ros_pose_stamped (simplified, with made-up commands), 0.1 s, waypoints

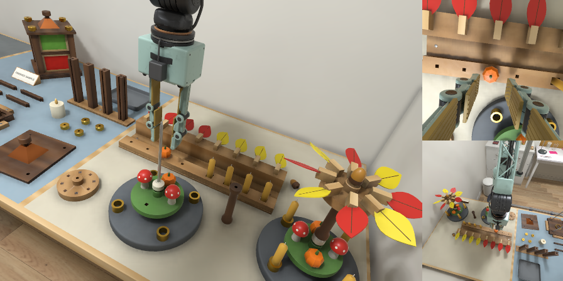R 808 62 98, -2 -1 -100, -1 -100 1, 46. Camera 303 -232 512, 77 26 -58, 42 -90 15
pose: {position: {x: 0.8079, y: 0.0623, z: 0.0981}, orientation: {x: 1.000, y: -0.003, z: -0.009, w: 0.004}}
gripper: {position: 0.0456}

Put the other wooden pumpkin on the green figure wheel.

pose: {position: {x: 0.8152, y: 0.0666, z: 0.0917}, orientation: {x: 1.000, y: -0.002, z: 0.000, w: 0.000}}
